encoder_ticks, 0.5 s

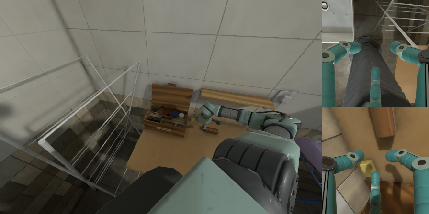R joints -30 71 10 104 -160 83 96, 309 -629 79, 15 -36 -92, 22 92 -33, 40, tips 0 -29 146, 24 14 146, -24 14 146. L joints 146 64 -102 128 -103 123 2, 332 298 516, 26 0 -97, 91 -34 24, 55, tips 0 35 147, 30 -18 147, -31 -18 147. Torso joints 496. Base. Head -38 42. Camera 89 -52 718, 58 -46 -67, -61 -79 0
1702,2853,2159,3231,223,2994,3136,40,0,-29,146,24,14,146,-24,14,146,3712,2781,892,3509,875,3451,2068,55,0,35,147,30,-18,147,-31,-18,147,496,0,0,2048,1617,2527

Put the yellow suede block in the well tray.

1938,2859,1950,3163,224,3041,3331,43,0,-30,147,26,15,147,-25,15,147,3711,2782,893,3509,875,3451,2068,55,0,35,147,30,-18,147,-31,-18,147,496,0,0,2048,1617,2527
